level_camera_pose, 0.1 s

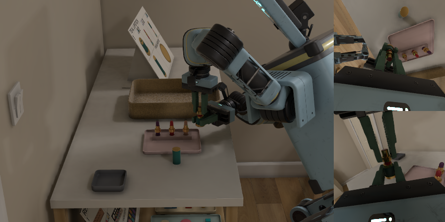R 86 804 1685, -73 -1 -69, -69 0 73, 25. L 90 764 1689, 1 100 -1, -83 1 56, 20. Base. Camera 917, -1 41 91, 100 3 0
R522701671427499431431500573025 L522691672501600499417501556020 B500500500

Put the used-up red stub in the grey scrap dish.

R522701671427499431431500573000 L522689672500600499417501556000
